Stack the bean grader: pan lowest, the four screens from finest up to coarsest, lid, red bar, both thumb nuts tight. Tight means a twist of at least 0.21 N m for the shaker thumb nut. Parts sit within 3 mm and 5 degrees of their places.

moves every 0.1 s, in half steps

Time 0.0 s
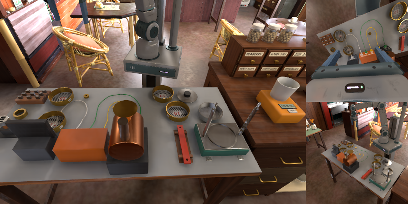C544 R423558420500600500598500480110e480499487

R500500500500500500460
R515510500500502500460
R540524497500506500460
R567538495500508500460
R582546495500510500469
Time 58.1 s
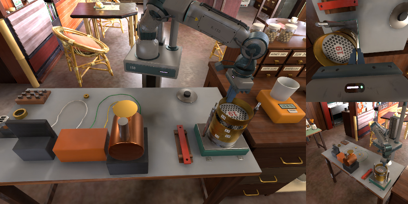C544 R581614373500600500496500600002e510541423

R500522500
R500524500
R500518500
R500514500
R500510500
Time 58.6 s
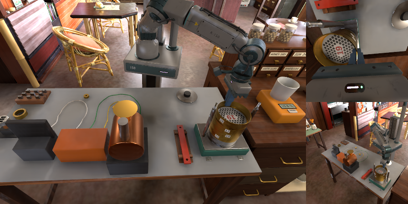C544 R581620373500600500496500600002e510543422

hold
hold
hold
R500500500500500500517
hold
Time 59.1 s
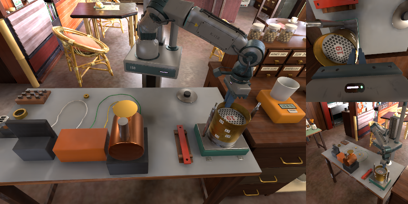C544 R581621373500600500496500600019e510543422

hold
hold
R499482502e494498500
R499454502
R494442510500506500540
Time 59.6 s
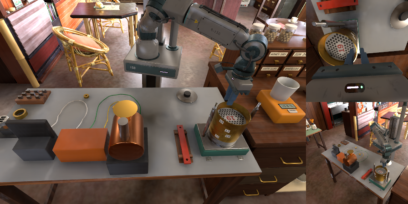C544 R581614374500600500496500600020e509542422

R487452531500514500500
R481472553500524500500
R475492567500532500500
R471506575500536500500
R471514575500538500500
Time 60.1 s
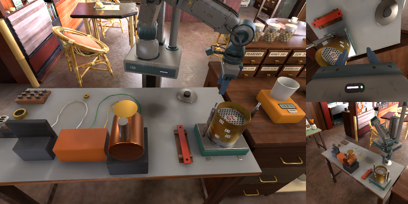C544 R575611390500600499523501597059e503528432

R473520571500538500500
R475528567502536501500
R477538562502536501500e489476528
R476548559500538500500e493482523
R475552557500536500500e500482522
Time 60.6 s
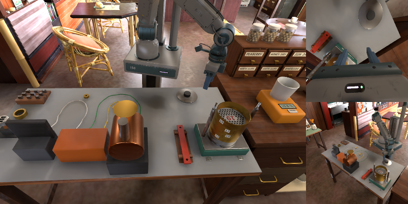C544 R568621407500600499556501583059e499519441

R476550557501536498500
R478550558501536498500
R476548559500536500500
R475546561500536500500
R474542563500536500500
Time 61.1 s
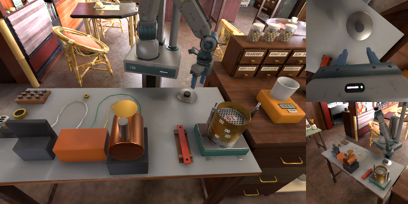C544 R562634423500600499580500559059e502515447

R474546563502536501500
R476554559500534500500
R480558548500526500500
R490558530500516500500
R495544511
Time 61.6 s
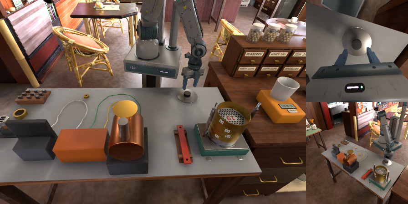C544 R557649436500600500592500539059e511515449

R498520504500502500500
hold
hold
hold
R498518499
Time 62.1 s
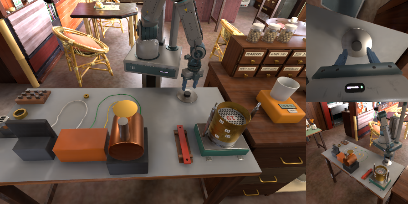C544 R557651436500600500592500538059e513516448

R497534501
R499542502
R499540502
R499532502
R500522500e514516486
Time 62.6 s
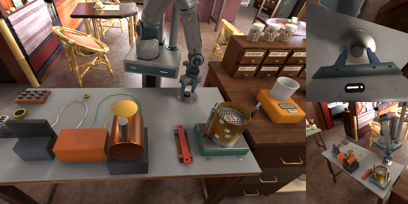C544 R556661436500600500592500539059e520521444

R500510500e504508491
Re501502498
hold
R500500500500500500460
R500500500500500500460
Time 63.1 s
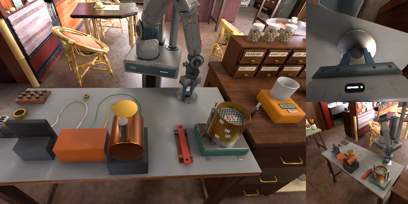C544 R556662436500600500592500538038e521522443

R500500500500500500461
hold
R500496500
R500484500
R500468500
R498450499
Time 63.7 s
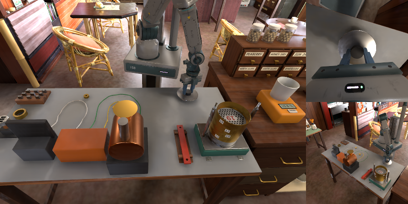C544 R556657436500600500592500539038e518520444

R498440499
R499460502
R499486502
hold
hold
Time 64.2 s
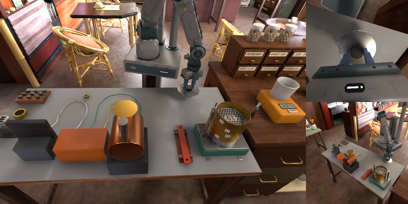C544 R556650436500600500592500538038e512516448

R504472491500502500500
R512446477500504500500
R522434457500508500500
R529434440502512501500
R536436428502514501500
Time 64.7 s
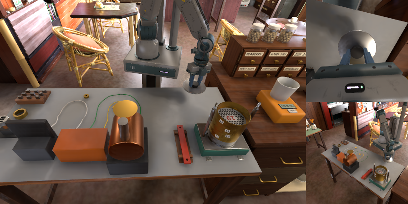C544 R562635425500600500595500532038e506513451

R537438426500516500500
R536436428498516499500
R536434428498514499500e500510485
R533432429500514500500
R531432429500516500500
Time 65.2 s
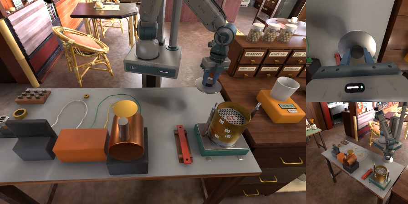C544 R571617406500600501598500518038e506515447

R533432431500516500500
R533434429498514499500
R533452425498514499500
R531472420500512500500
R522494410
